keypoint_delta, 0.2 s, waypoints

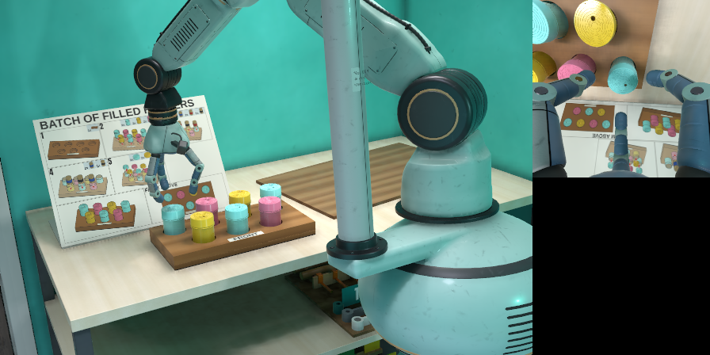R -227 472 1320, 2 100 1, -100 1 1, 70, tips 0 -43 146, 37 21 146, -37 21 146. Base. Camera 602, -2 33 95, 100 5 0

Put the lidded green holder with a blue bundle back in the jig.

R520454488506500500497500500t500500500i502501500m499501500 B500501500
